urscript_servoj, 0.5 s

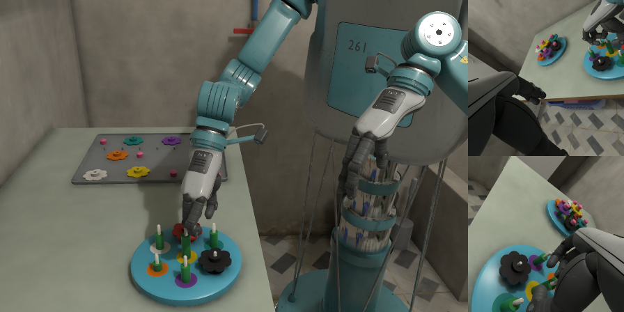R joints 39 13 -40 86 21 -68 16, 550 -72 865, 1 0 -100, 92 40 1, 19, tips 17 23 106, 17 70 108, 6 43 74. L joints 37 29 -47 139 17 -113 58, 388 132 991, 0 0 -100, -100 0 0, 96, tips 15 12 123, 21 -106 124, 4 -106 125. Torso joints 353. Base. Camera 931 357 1290, -65 -61 -44, -69 72 2
servoj([0.6755, 0.2269, -0.7004, 1.5016, 0.3645, -1.1869, 0.2803]) # right
rq_move(205) # right
set_thumb([0.017, 0.023, 0.106]) # right
set_index([0.017, 0.070, 0.108]) # right
set_middle([0.006, 0.043, 0.074]) # right
servoj([0.6528, 0.5116, -0.8140, 2.4264, 0.3009, -1.9665, 1.0190]) # left
rq_move(0) # left
set_thumb([0.015, 0.012, 0.123]) # left
set_index([0.021, -0.106, 0.124]) # left
set_middle([0.004, -0.106, 0.125]) # left
set_torso([0.353])
set_base([0.000, 0.000, 0.0000])

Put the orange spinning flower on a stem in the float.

servoj([0.5310, 0.5156, -0.5476, 1.7919, 0.4598, -1.2653, 0.3535]) # right
set_index([0.017, 0.071, 0.108]) # right
servoj([0.6542, 0.5107, -0.8141, 2.4266, 0.3012, -1.9687, 1.0188]) # left
set_base([0.000, 0.000, 0.0002])
